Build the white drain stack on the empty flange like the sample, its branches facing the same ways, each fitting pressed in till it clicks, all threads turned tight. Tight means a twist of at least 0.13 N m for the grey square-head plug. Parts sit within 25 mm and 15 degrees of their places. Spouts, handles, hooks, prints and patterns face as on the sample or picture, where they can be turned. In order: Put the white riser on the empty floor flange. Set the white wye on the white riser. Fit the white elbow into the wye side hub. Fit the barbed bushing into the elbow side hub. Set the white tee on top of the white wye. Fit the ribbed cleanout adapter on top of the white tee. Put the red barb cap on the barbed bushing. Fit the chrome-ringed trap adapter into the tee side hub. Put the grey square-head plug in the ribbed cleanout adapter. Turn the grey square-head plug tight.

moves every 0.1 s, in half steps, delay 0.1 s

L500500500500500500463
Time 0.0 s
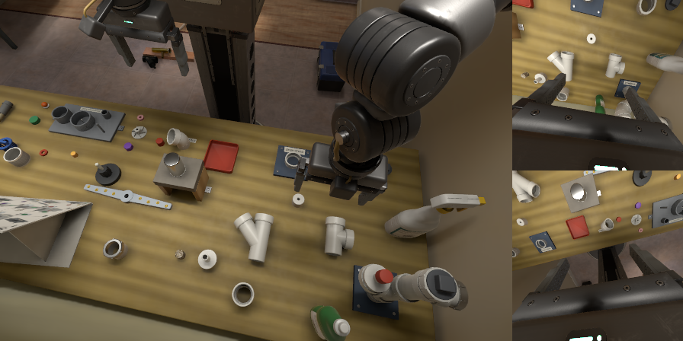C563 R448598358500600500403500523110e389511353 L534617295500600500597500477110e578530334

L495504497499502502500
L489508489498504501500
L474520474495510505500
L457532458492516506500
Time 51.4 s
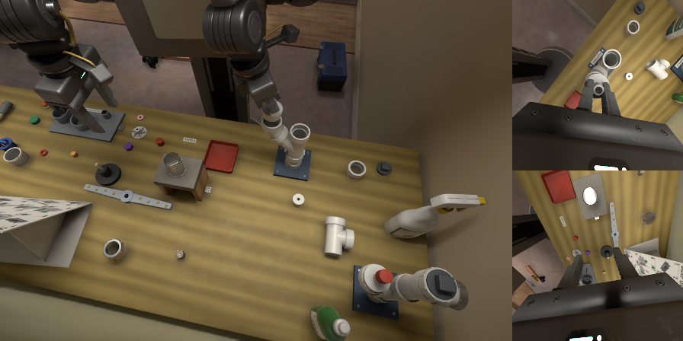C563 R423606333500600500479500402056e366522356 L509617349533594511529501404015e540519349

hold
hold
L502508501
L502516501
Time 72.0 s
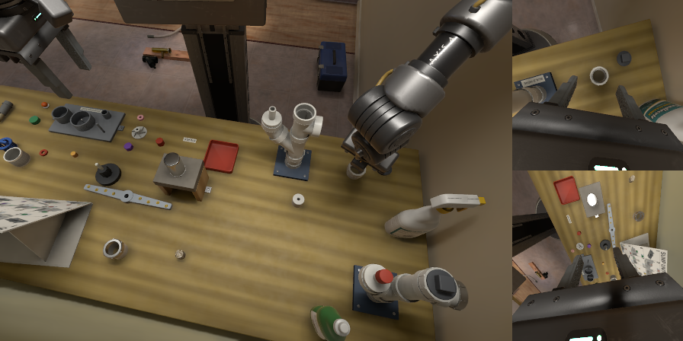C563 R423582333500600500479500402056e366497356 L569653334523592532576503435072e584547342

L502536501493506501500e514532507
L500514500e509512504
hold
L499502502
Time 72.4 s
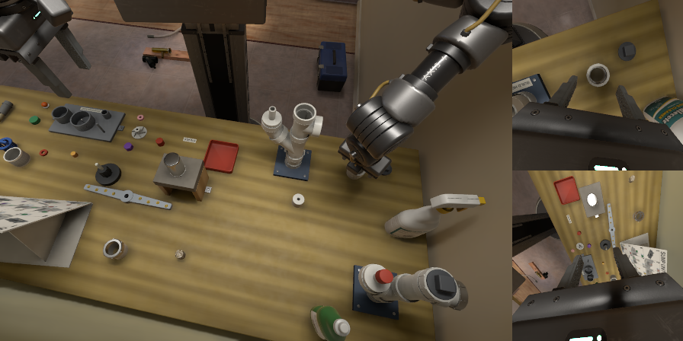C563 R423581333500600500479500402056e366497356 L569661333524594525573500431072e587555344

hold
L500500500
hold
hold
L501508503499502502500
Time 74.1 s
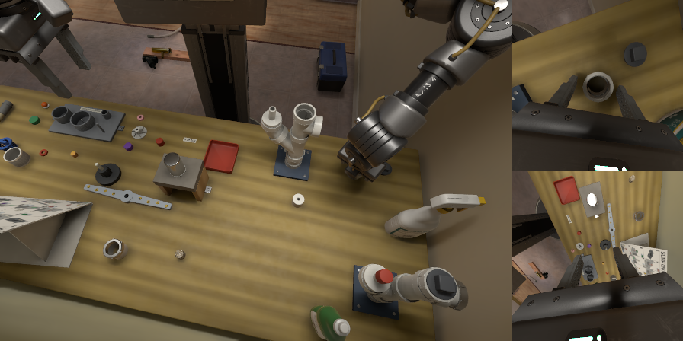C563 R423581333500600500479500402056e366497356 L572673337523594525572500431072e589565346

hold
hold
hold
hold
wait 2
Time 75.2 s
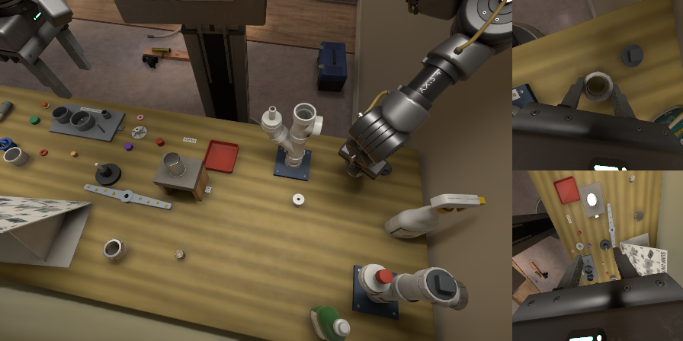C563 R423582333500600500479500402056e366497356 L572669337523594525572500431048e591562347

L493390501500504500500e512428517
L487382503500506500500e502408514
L485384504503506499500e491406509
L476386504503508499500e484400510
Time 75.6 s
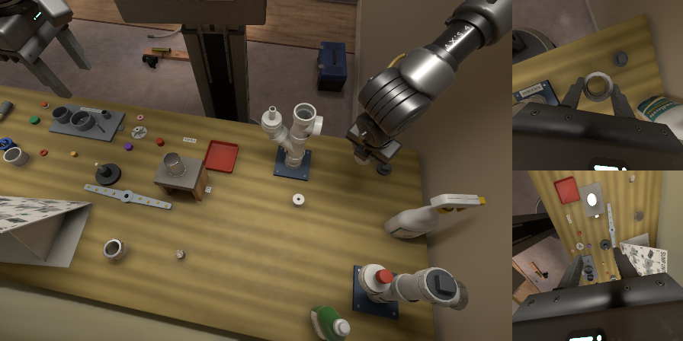C563 R423581333500600500479500402056e366497356 L571648337524594523571500429048e593548350

L471386505502508501500e479406512
L462388508500508500500e469398514
L455392509500506500500e462404513
L443398512503506499500e451402509
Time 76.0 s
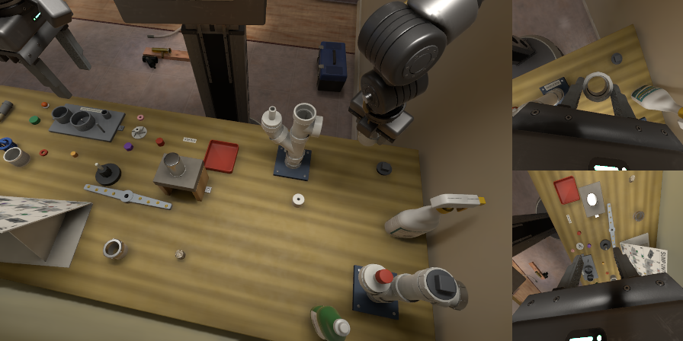C563 R423582333500600500479500402056e366497356 L566626338525594522567500425048e590529353

L431404513502508501500e442408509
L420416514502508501500e436418504
L409430517502508501500e435434497
L396452520502508501500e427452481
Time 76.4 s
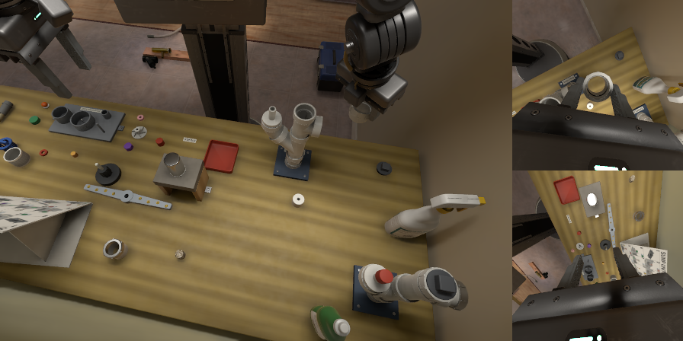C563 R423582333500600500479500402056e366497356 L553607340526594521563500422048e580510355

L392476520500508500500e418468471
L402508518502508501500e422492459
L421532515502508501500
L452538507
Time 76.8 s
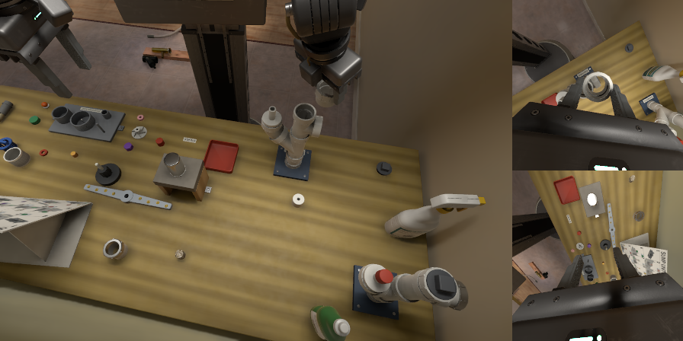C563 R423582333500600500479500402056e366497356 L534601344528594520559500419048e564503350

L478534505501504503500
L493520501
hold
L498502499
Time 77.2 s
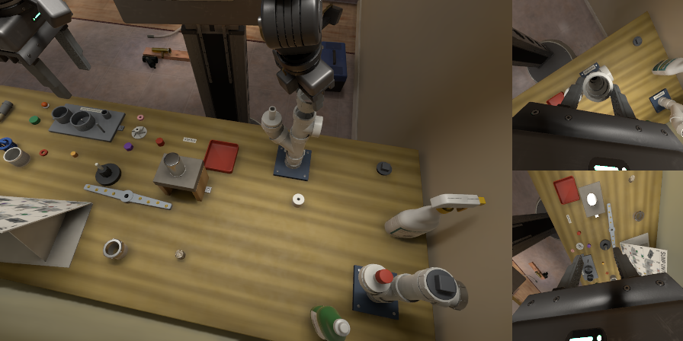C563 R423582332500600500479500402056e366497356 L528607345528594520556501417048e559507344

hold
hold
hold
hold
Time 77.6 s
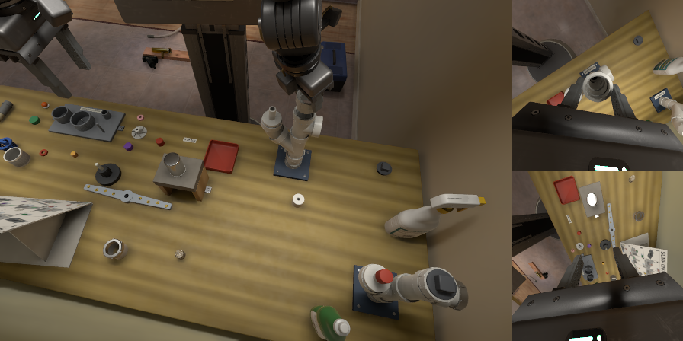C563 R423581333500600500479500402056e366497356 L527608345528594520556501417048e559507344

L502506501
L500514500
L500520500499500497500
L499520497
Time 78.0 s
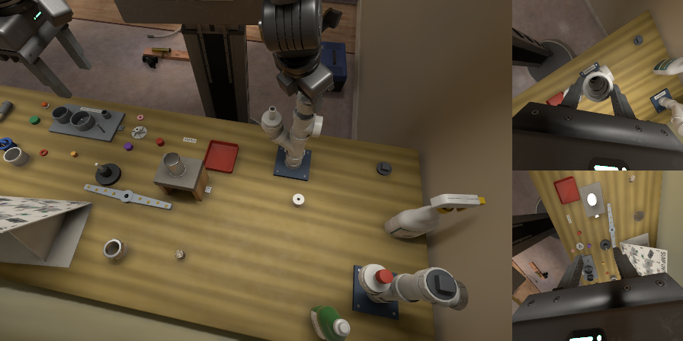C563 R423581333500600500479500402056e366497356 L527609345527594520556501417048e559508343

L500520500
L500518500
L501512503
hold
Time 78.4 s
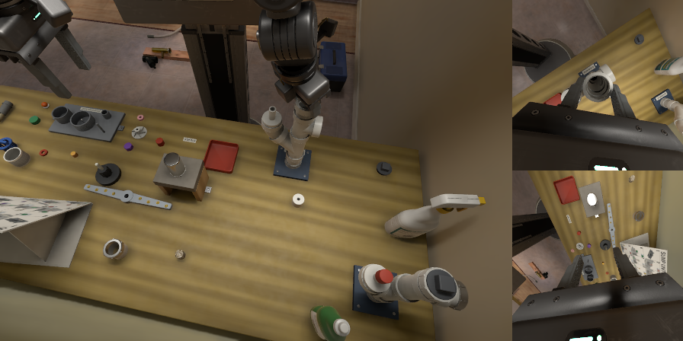C563 R423582333500600500479500402056e366497356 L527613345529594519556500417048e557511341

L500500500
hold
hold
L500508500
L500516500
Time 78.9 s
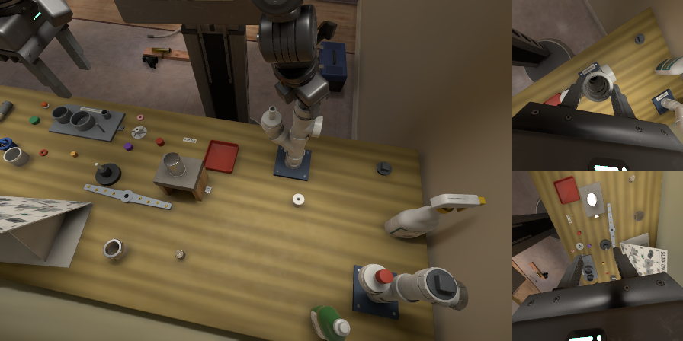C563 R423582333500600500479500402056e366497356 L527614345529594519556500417048e557512340

L502522501
L502522501
L504528502
L504530500
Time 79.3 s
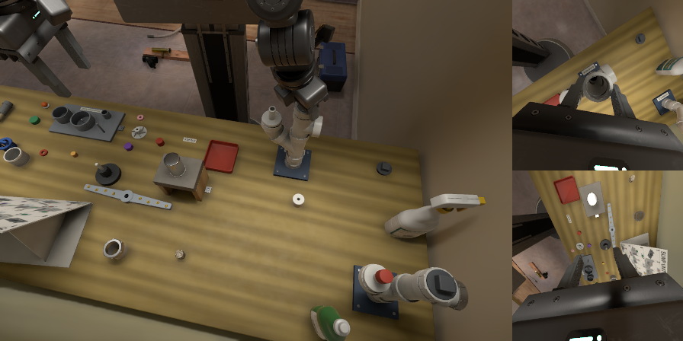C563 R423581333500600500479500402056e366497356 L527615345529594519556500417048e556513339

L504530500501500503500
hold
L504524500
L504516500
L503510499e502500501
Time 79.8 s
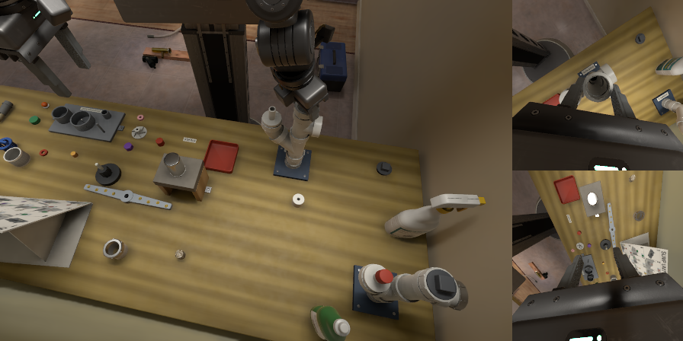C563 R423582333500600500479500402056e366497356 L527615345529594519556500417048e557514339

L502504501
hold
hold
L500504500
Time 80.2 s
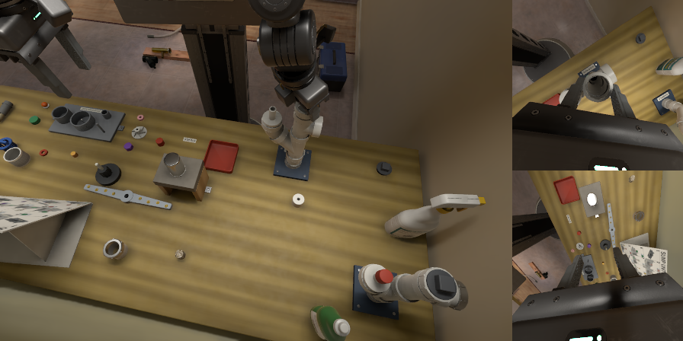C563 R423581333500600500479500402056e366497356 L527615345529594519556500417048e557513340

hold
hold
L500500500500500500500
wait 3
L500500500500500500510
L500500500500500500506
hold
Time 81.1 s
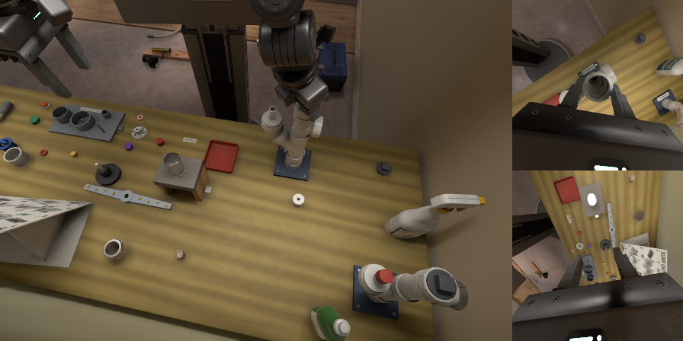C563 R423581333500600500479500402056e366497356 L527615345529594519556500417049e556513340

hold
hold
hold
L500496500
L498488499
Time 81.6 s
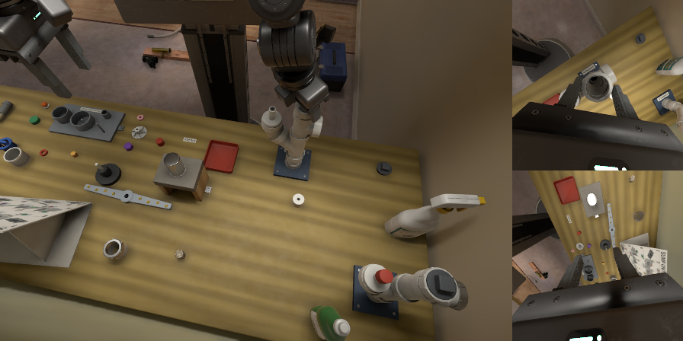C563 R423581333500600500479500402056e366497356 L527615345529594519556500417054e556513340

L494472499501500503500
L483450498500502504500
L464442500498504508500
L430458510498510513500
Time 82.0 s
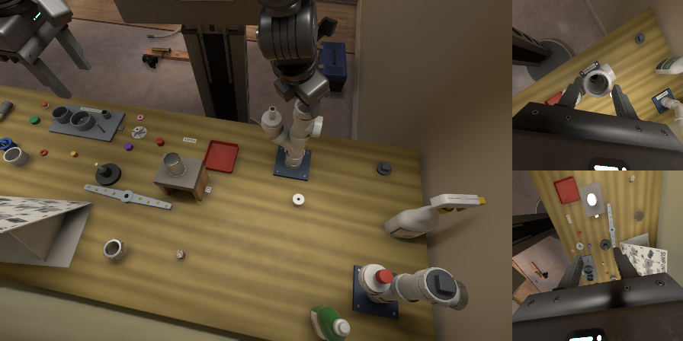C563 R423582332500600500479500402056e366497356 L526610345527594519556501417054e557509342

L400484517499514520500e458486495
L385512521498516521500e444504479
L383530520498514521500e435520468
L384544523497514521500e429534458
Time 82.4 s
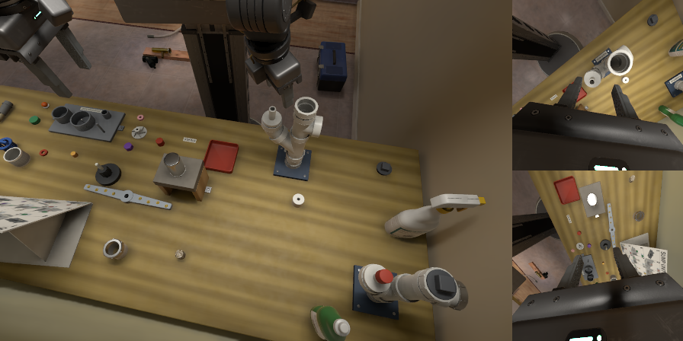C563 R423581333500600500479500402056e366497356 L509606347518597516548505413054e550505342

L386550524496514522500e422540459
L387556525496514522500e419546460
L388560523496514522500
L391562522495514520500
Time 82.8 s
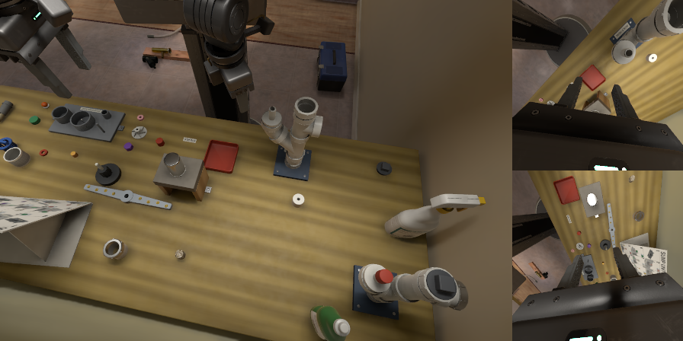C563 R423581333500600500479500402056e366497356 L487615352506599512539509408054e535512335

L393566523495516520500
L395568522493514519500
L398570521492514521500e415570482
L399572519492514521500e416570490
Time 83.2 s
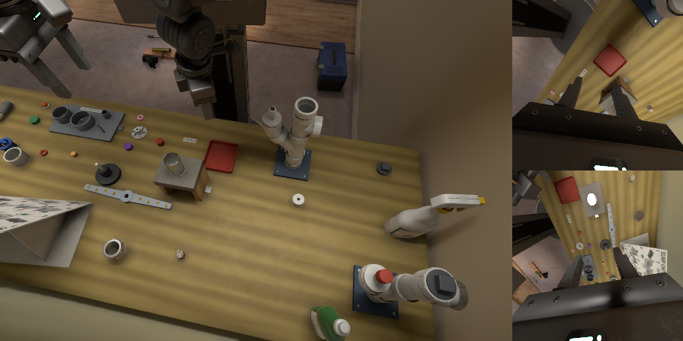C563 R423582333500600500479500402056e366497356 L466627356495599509528510404054e517525329

L401574520492514521500
L403578519490514520500
L406582518490514520500
L410586516490516520500
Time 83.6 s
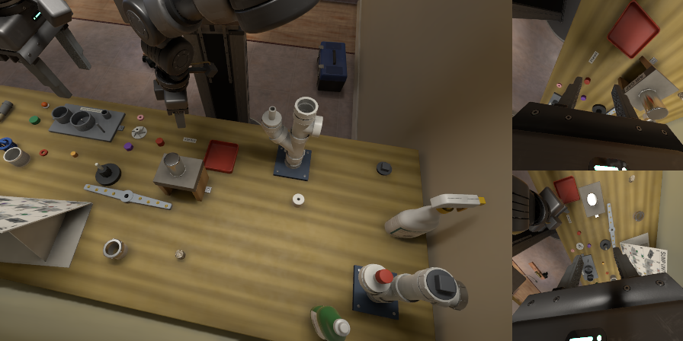C563 R423581333500600500479500402056e366497356 L449639360484599506519509402054e501539327

L417588515488514519500e455614505
L433584509488512519500e479626505
L450574506490510515500e499620502
L470554501492508512500e504584504
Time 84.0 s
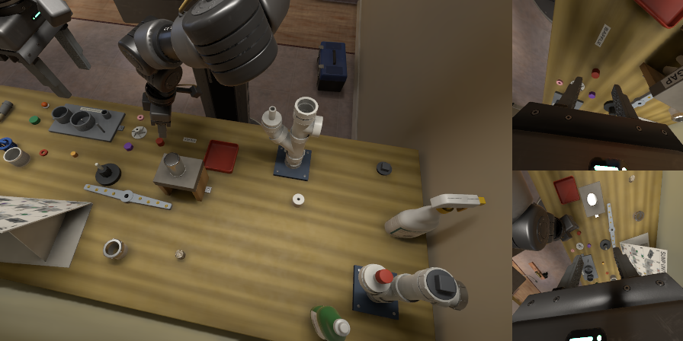C563 R423581333500600500479500402056e366497356 L430658363471596501507503400054e492560328

L487534500495506506500
L496518500
L497508501499500502500
hold
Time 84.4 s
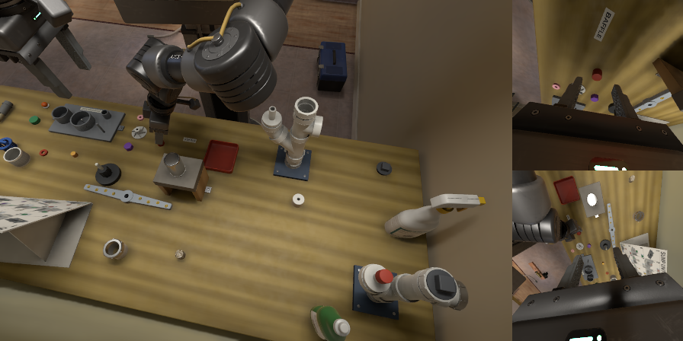C563 R423581333500600500479500402056e366497356 L426665363466594499503500400054e492572329

hold
hold
L497510501500500500489e502514501
L492522503e504538504
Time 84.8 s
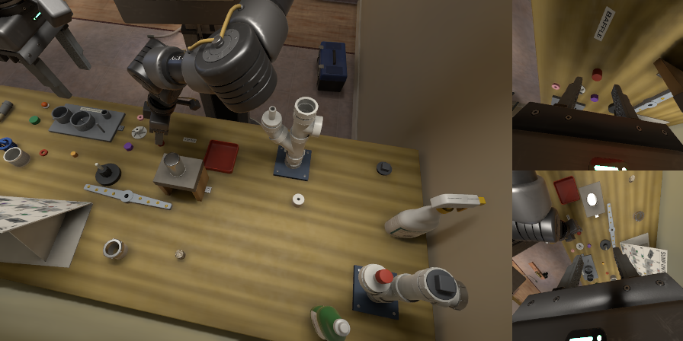C563 R423582333500600500479500402056e366497356 L426666363466594499503500400054e493572329

L486540502e504560511
L481552502500502500500e504572515
L482548500e504564515
L487536500e505550513
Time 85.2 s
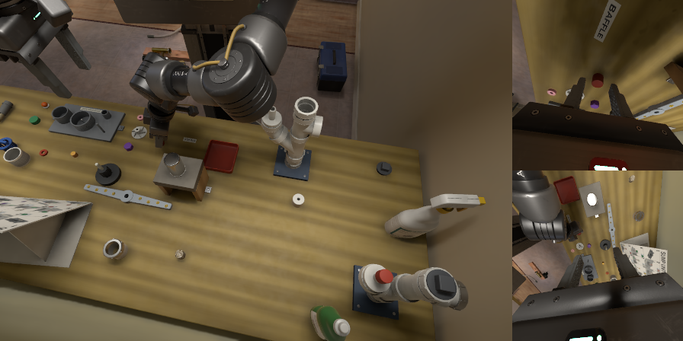C563 R423581333500600500479500402056e366497356 L424673364466594499503500400043e493582330

L493518501e503528508
hold
L500500500
hold
